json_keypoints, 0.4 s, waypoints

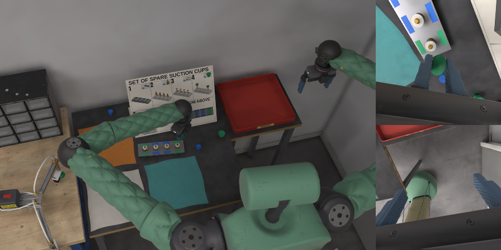R 600 -434 1269, 0 0 -100, 0 -100 0, 110. L 698 103 949, 0 0 -100, 70 -71 0, 21. Base. Camera -329 409 2602, 54 -18 -82, -26 -96 4
{"right": {"points": [599.9, -433.9, 1389.2, 599.7, -368.7, 1269.4, 599.7, -498.7, 1269.1]}, "left": {"points": [698.1, 102.4, 1068.8, 712.7, 88.0, 948.7, 683.6, 117.4, 948.8]}, "base": [0.0, 0.0, 0.000]}

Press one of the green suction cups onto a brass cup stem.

{"right": {"points": [599.7, -433.6, 1389.3, 599.3, -368.4, 1269.5, 599.2, -498.4, 1269.2]}, "left": {"points": [708.8, 234.6, 1068.2, 720.3, 223.4, 948.2, 697.5, 246.1, 948.2]}, "base": [0.2, 0.2, 0.000]}
